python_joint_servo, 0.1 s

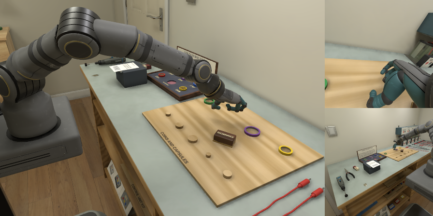R joints 52 54 44 80 125 -19 -122, 642 -183 46, 26 33 -91, 79 -61 0, 31, tips 13 9 91, 13 69 91, 5 36 63. Torso joints 529. Base. Camera 145 -716 456, 37 78 -50, 90 -43 0
arm.servo_j([0.908, 0.940, 0.766, 1.400, 2.182, -0.332, -2.134])
arm.gripper.move(0.031)
arm.move_thumb(0.013, 0.009, 0.091)
arm.move_index(0.013, 0.069, 0.091)
arm.move_middle(0.005, 0.036, 0.063)
torso.move(0.529)
base.move(0.000, 0.000, 0.000)

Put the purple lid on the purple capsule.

arm.servo_j([0.985, 1.130, 0.878, 1.147, 2.222, -0.445, -2.370])
arm.move_index(0.012, 0.070, 0.091)
arm.move_middle(0.005, 0.036, 0.062)
